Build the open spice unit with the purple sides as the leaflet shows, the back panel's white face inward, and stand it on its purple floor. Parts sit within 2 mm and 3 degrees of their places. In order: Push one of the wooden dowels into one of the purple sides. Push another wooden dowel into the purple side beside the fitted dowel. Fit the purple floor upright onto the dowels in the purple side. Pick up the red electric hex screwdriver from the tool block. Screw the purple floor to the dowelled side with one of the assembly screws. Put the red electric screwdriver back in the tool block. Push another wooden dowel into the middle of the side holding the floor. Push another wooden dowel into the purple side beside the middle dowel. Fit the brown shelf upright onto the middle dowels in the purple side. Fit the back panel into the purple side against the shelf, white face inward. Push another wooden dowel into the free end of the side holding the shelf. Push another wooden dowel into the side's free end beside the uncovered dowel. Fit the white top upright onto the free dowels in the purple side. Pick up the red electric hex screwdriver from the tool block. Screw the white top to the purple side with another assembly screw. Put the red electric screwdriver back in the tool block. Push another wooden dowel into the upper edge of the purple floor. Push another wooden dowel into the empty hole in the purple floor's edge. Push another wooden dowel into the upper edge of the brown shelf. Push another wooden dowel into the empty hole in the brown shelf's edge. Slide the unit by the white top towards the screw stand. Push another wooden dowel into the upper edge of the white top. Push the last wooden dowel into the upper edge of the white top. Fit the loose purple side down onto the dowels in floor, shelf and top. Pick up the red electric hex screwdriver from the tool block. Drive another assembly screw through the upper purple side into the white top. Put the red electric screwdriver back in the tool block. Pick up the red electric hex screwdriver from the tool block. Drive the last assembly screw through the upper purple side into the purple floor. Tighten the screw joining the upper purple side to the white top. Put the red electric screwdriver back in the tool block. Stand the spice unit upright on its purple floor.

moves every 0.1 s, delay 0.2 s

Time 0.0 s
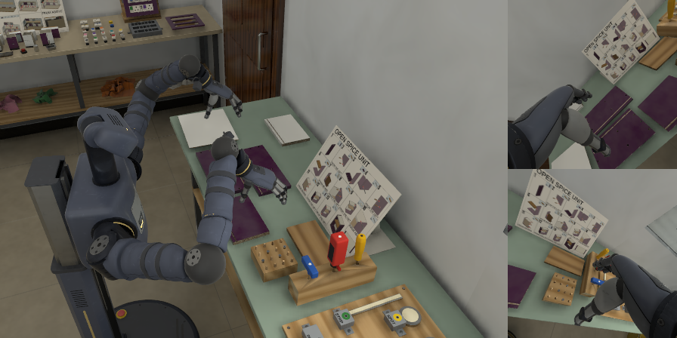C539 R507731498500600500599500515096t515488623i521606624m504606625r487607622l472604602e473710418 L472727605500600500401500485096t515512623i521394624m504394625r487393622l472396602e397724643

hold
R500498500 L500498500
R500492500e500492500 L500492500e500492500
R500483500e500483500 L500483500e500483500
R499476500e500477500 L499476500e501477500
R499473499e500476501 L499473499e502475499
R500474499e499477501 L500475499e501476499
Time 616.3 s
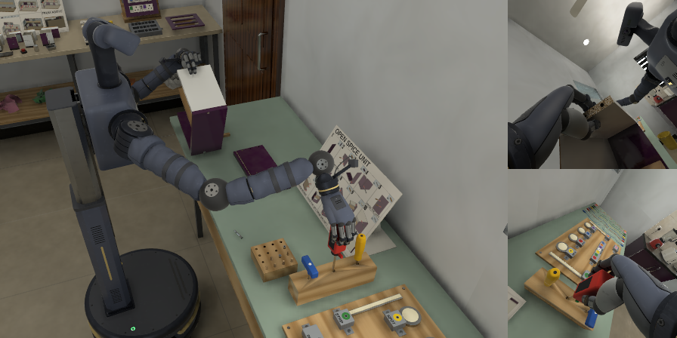C539 R565749480504600501546499411035t515521624i520571625m503572625r488572622l472567610e473723492 L437722676533537413487593535009t515466624i523442625m506442625r490457556l478458551e359767702

R499493501
hold
R500500499
hold
R499499500
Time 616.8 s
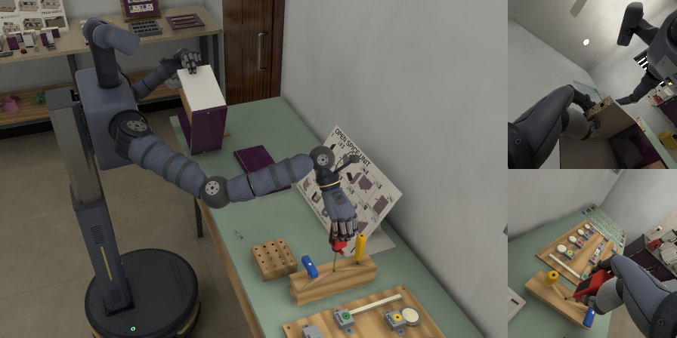C539 R565745480504600501546499411035t515521624i520571625m503572625r488572622l472567610e474721493 L437722676533537413487593535009t515466624i523442625m506442625r490457556l478458551e359767702

hold
hold
R499500501
R499502501
R500502501
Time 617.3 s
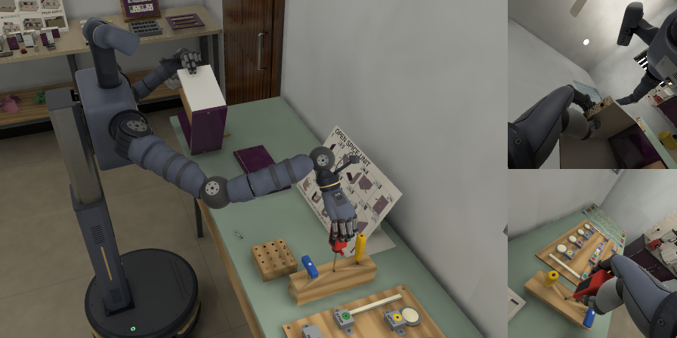C539 R565746480504600501546499411035t515521624i520571625m503572625r488572622l472567610e474722493 L437722676533537413487593535009t515466624i523442625m506442625r490457556l478458551e359767702

R500501500
hold
R499501500
R499501500e499498498
R499502500e499498498
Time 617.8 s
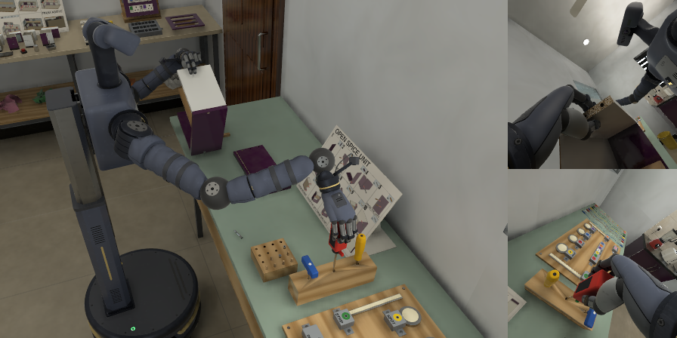C539 R565747480505600501546499411035t515521624i520571625m503572625r488572622l472567610e474722493 L437722676533537413487593535009t515466624i523442625m506442625r490457556l478458551e359767702

R499502500
R499502500
R499502500
R499503500
R499502500
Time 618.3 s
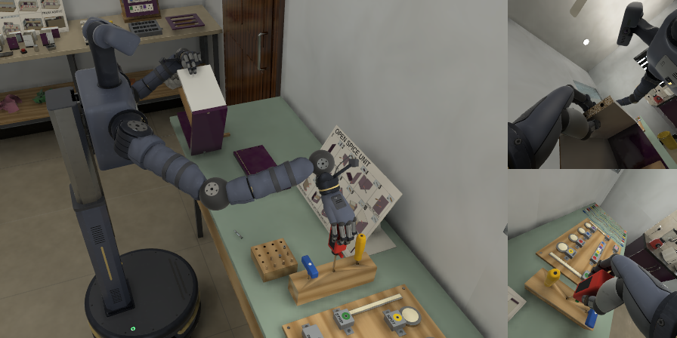C539 R565749480504600501546499411035t515521624i520571625m503572625r488572622l472567610e473722492 L437722676533537413487593535009t515466624i523442625m506442625r490457556l478458551e359767702

R499501500
hold
hold
hold
R501504499500500501500
R501509500
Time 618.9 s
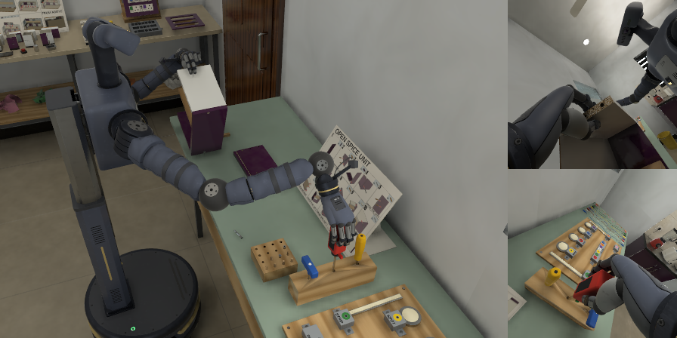C539 R565750480505600501546499411035t515521624i520571625m503572625r488572622l472567610e473723492 L437722676533537413487593535009t515466624i523442625m506442625r490457556l478458551e359767702

R501514500501500502500
R501518500
R502518499t507551474
hold
R499501500
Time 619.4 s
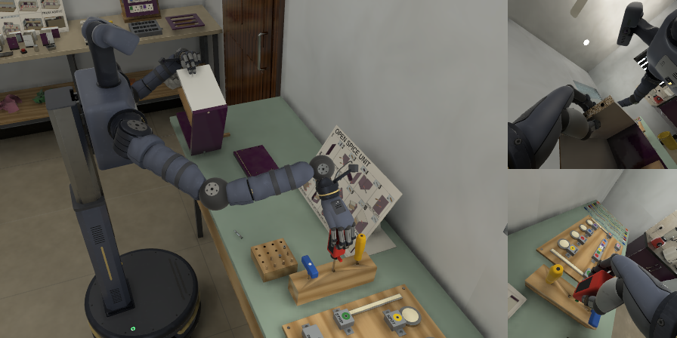C539 R565755480503600501546500411035t514521624i521571625m504572625r488572622l472567610e474724493 L437722676533537413487593535009t515466624i523442625m506442625r490457556l478458551e359767702

hold
hold
hold
R501501499
R501501500t504550474
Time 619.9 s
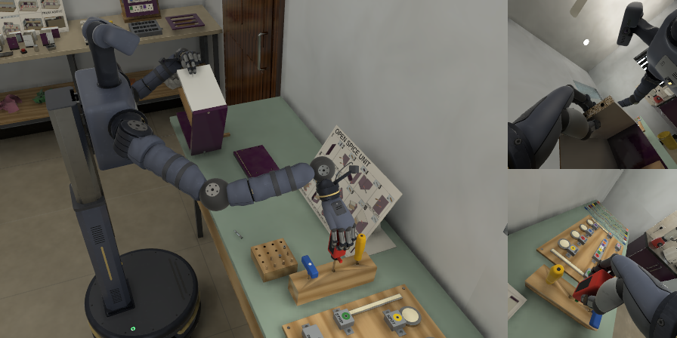C539 R566755480503600501546500411035t517521624i521572625m504571625r488571622l472567610e474724493 L437722676533537413487593535009t515466624i523442625m506442625r490457556l478458551e359767702

R501501501
R500501501
R499499500
R498498500500500500500
R498497500
